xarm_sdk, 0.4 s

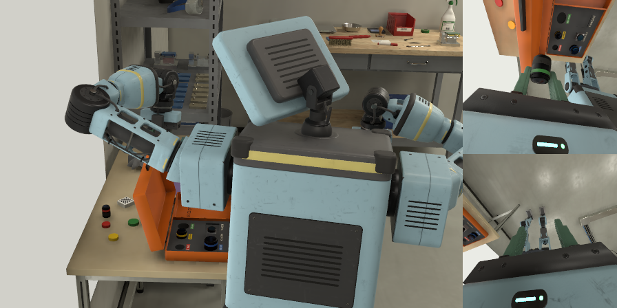R 355 -142 297, 0 0 -100, 1 -100 0, 58. L 273 463 322, -20 2 -98, 4 -100 -2, 35. Base. Camera -1269 -52 1052, 89 17 -41, 20 -98 3
right.set_servo_cartesian([354.5, -142.1, 297.4, 180.0, 0.1, 0.5])
right.set_gripper_position(449)
left.set_servo_cartesian([272.6, 463.3, 322.0, -178.6, 11.3, 2.6])
left.set_gripper_position(272)
base.move(0.0, 0.0, 0.0)

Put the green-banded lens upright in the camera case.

right.set_servo_cartesian([354.6, -142.0, 297.4, 180.0, 0.1, 0.5])
left.set_servo_cartesian([291.5, 437.9, 319.9, -178.8, 12.7, -13.3])
left.set_gripper_position(238)
base.move(0.1, 0.0, 0.0)
